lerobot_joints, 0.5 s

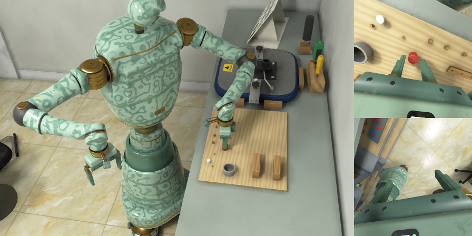R joints 94 87 -91 123 121 -105 69, 358 -407 202, -1 0 -100, 0 -100 0, 110. L joints 70 37 -87 104 95 -99 -34, 431 149 53, 1 0 -100, -73 69 0, 40. Torso joints 333. Base. Camera 1371 -777 1367, -61 44 -66, 62 78 -6
{"right_j1.pos": 93.7, "right_j2.pos": 87.1, "right_j3.pos": -90.9, "right_j4.pos": 122.8, "right_j5.pos": 120.9, "right_j6.pos": -104.9, "right_j7.pos": 68.7, "right_grip.pos": 100, "left_j1.pos": 69.9, "left_j2.pos": 36.6, "left_j3.pos": -87.3, "left_j4.pos": 104.4, "left_j5.pos": 95.4, "left_j6.pos": -98.9, "left_j7.pos": -34.0, "left_grip.pos": 36, "t1.pos": 333.2, "forward.pos": 0.0, "left.pos": 0.0, "turn_left.pos": 0.0}

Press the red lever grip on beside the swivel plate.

{"right_j1.pos": 93.7, "right_j2.pos": 87.0, "right_j3.pos": -90.9, "right_j4.pos": 122.8, "right_j5.pos": 120.9, "right_j6.pos": -105.0, "right_j7.pos": 68.7, "right_grip.pos": 100, "left_j1.pos": 67.5, "left_j2.pos": 36.1, "left_j3.pos": -87.4, "left_j4.pos": 102.2, "left_j5.pos": 92.2, "left_j6.pos": -96.5, "left_j7.pos": -36.2, "left_grip.pos": 36, "t1.pos": 333.2, "forward.pos": -0.1, "left.pos": 0.1, "turn_left.pos": 0.0}
